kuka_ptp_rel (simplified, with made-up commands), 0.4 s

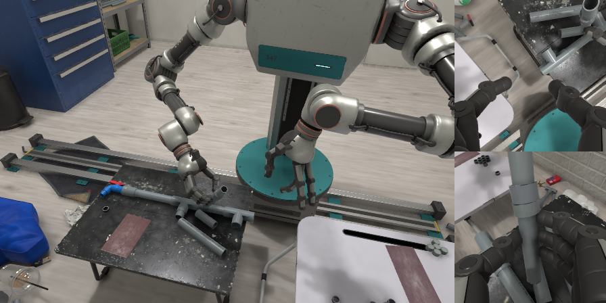R joints 4 49 -44 122 56 -29 68, 468 -143 438, 40 76 -50, 88 -47 -1, 14, tips 0 -17 145, 23 14 147, 0 15 147, -23 15 146. L joints 69 33 -83 118 -119 76 -36, 439 39 552, 23 -28 -93, -51 -85 13, 41, tips 0 30 145, 23 -102 130, 0 -29 147, -23 -102 130. Torso joints 365. Base. Camera 979 109 1058, -73 -29 -62, -38 92 2

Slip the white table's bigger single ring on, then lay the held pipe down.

R: PTP_REL {A1 4.66, A2 1.16, A3 -0.59, A4 2.72, A5 -6.00, A6 -18.80, A7 10.21}
R: GRIP(0.1)
L: PTP_REL {A1 2.84, A2 1.74, A3 -1.66, A4 4.20, A5 -1.42, A6 6.61, A7 5.50}
L: GRIP(42.0)
SET_torso({t1 1.1})
